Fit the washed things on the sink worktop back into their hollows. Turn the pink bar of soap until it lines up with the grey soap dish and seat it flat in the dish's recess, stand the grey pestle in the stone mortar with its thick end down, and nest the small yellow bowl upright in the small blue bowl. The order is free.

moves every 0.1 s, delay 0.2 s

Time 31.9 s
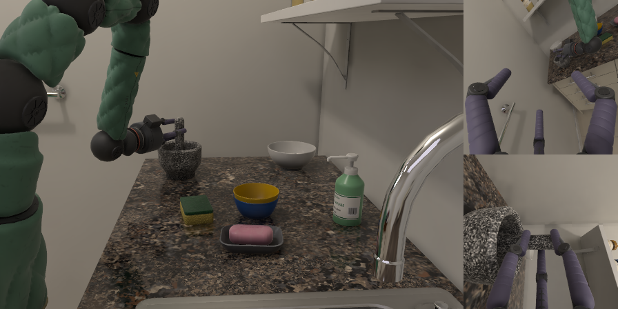C516 R461569542556503583460413530039e452484475 L344521518593514533530520407102e287452434

hold
hold
hold
hold
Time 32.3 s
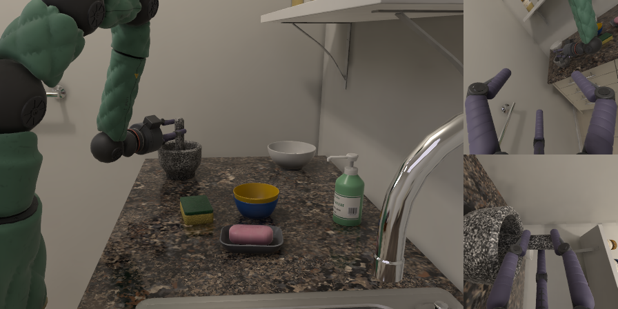C516 R461569542556503583460413530039e452485475 L344521518593514533530520407102e287452434

hold
R500498499500500500514
hold
hold
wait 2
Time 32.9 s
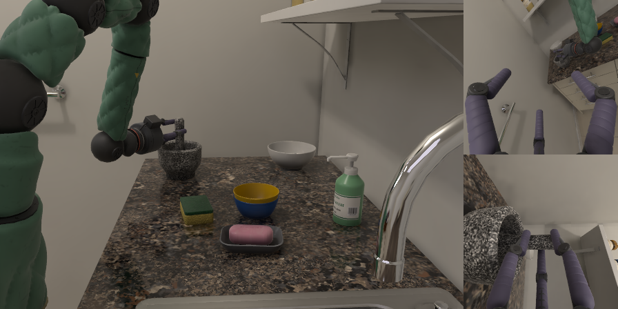C516 R461569542556503583460413530039e452484475 L344521518593514533530520407102e287452434

hold
hold
hold
hold
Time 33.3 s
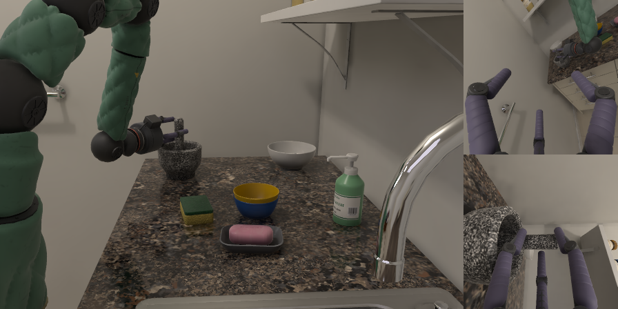C516 R461569542556503583460413530053e452484475 L344521518593514533530520407102e287452434

hold
hold
R496497493
R491495486
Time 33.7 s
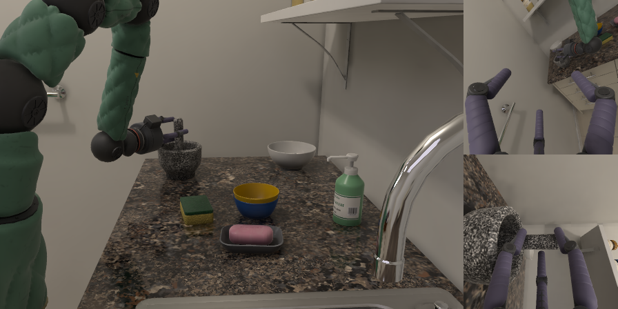C516 R461569542556503583460413530053e452484475 L344521518593514533530520407102e287452434

R484492475499500500500
R480489466498500501500
R483485459494500504500
R491483456490500507500
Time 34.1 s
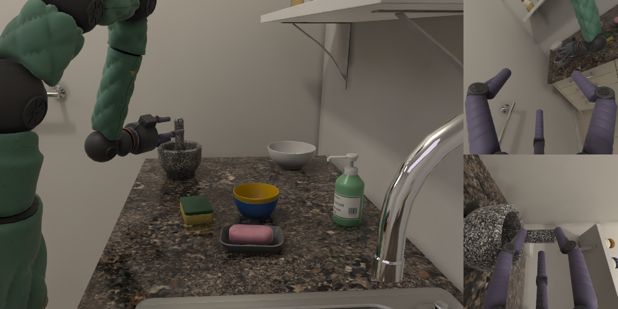C516 R457567536556504583460414531053e450482474 L344521518593514533530520407102e287452434

R499481457489501508500
R505482460490501507500
R506484467493501505500
R506486473495500503500
